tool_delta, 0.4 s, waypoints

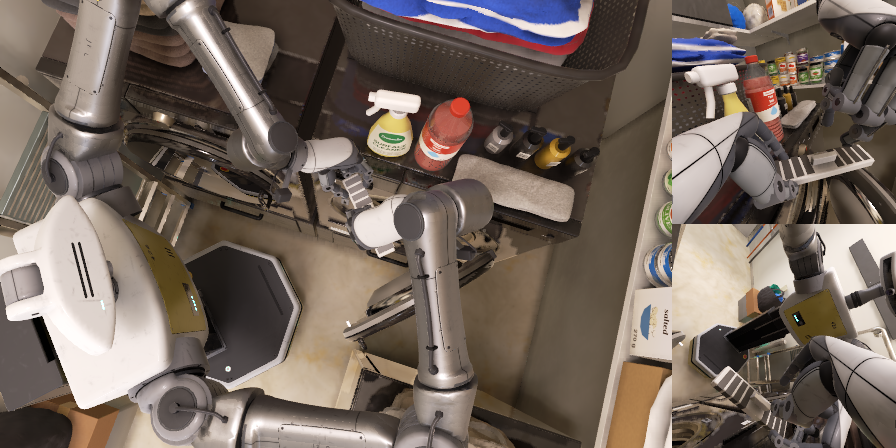R 61 851 170, -9 91 40, -90 10 -42, 12, tips 15 31 134, 16 71 136, 7 47 81, -11 43 71. L 41 906 247, 38 87 -30, -87 22 -45, 19, tips 14 -24 134, 17 -69 135, 7 -49 68, -11 -47 60. Camera 2136, 0 98 19, 100 0 0

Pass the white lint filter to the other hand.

R507497553502488499499t500501500i500500499m500500501r500500499 L500499500500500500485t504467489i506532486m500500500r500500500
